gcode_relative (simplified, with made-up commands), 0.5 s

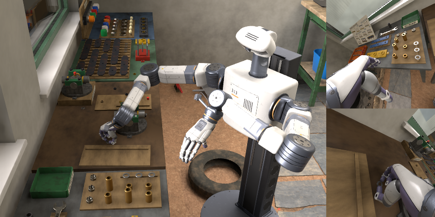R 566 -439 -4, 0 0 -100, 26 -97 0, 6, tips 18 31 107, 18 61 108, 7 43 68, -10 40 60, -21 39 54. L 475 73 220, 0 0 -100, -100 0 0, 96, tips 15 12 123, 21 -106 124, 4 -106 125, -13 -107 122, -28 -104 102. Base. Camera 1245 862 1085, -53 -67 -52, -79 61 1

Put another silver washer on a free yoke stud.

T1 G91 G1 X-0.8 Y-0.3 Z12.3 A0.0 B0.0 C0.0 S0.0
T1 M100 (middle) 0.0 0.1 -3.9
T1 M100 (ring) 0.1 0.0 -1.9
T1 M100 (little) -0.2 1.1 -2.3
